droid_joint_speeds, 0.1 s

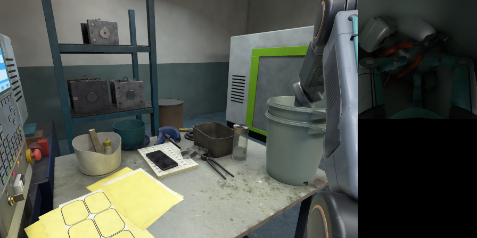R joints 53 40 92 -16 55 113, 383 -437 71, 0 -2 -100, -100 0 0, 42, tips 0 -31 137, 26 15 134, -23 13 133. Torso joints 411. Camera 29 264 431, 83 -48 -29, -50 -87 -1

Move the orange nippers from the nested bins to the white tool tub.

[0.01, 0.03, 0.02, 0.02, -0.06, 0.01, 0.77, 0.000, 0.022, 0.011, -0.013, 0.000, 0.001, 0.008, -0.009, 0.009, 0.000]
